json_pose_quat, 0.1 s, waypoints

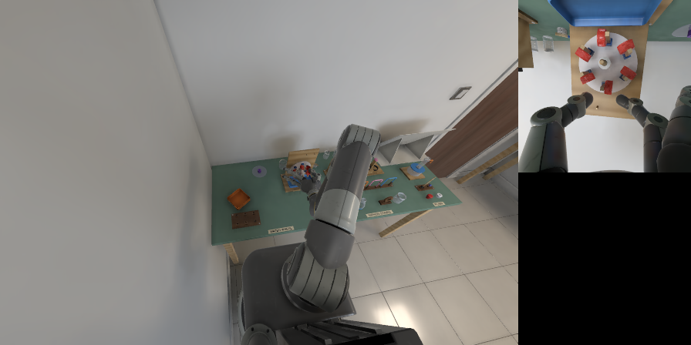R 616 -222 185, 98 -10 -19, 11 99 1, 40, tips 0 -33 176, 30 124 157, 0 31 178, -30 125 157. Base. Camera 15 145 997, 61 -9 -79, -14 -99 0
{"arm": {"position": [0.616, -0.222, 0.185], "rotation": [0.634, 0.046, 0.771, -0.030], "gripper": 0.040, "thumb": [0.000, -0.033, 0.176], "index": [0.030, 0.124, 0.157], "middle": [0.000, 0.031, 0.178], "ring": [-0.030, 0.125, 0.157]}, "base": [0.000, 0.000, 0.000]}

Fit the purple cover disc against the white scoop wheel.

{"arm": {"position": [0.600, -0.222, 0.193], "rotation": [0.637, 0.044, 0.769, -0.029], "gripper": 0.044, "thumb": [0.000, -0.035, 0.176], "middle": [0.000, 0.033, 0.178]}}
